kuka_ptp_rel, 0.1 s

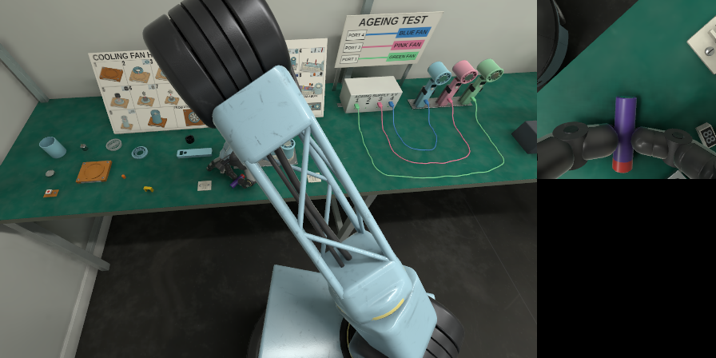R joints -61 43 -29 111 46 45 -60, 492 420 13, -18 11 -98, 48 87 1, 10, tips 0 -19 158, 30 110 168, 0 14 161, -30 113 167. Torso joints 458. Camera 9 216 797, 54 10 -83, 18 -98 0

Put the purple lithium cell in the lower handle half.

PTP_REL {A1 -0.06, A2 -0.18, A3 -0.08, A4 0.01, A5 -0.17, A6 0.13, A7 0.15}
GRIP(0.0)
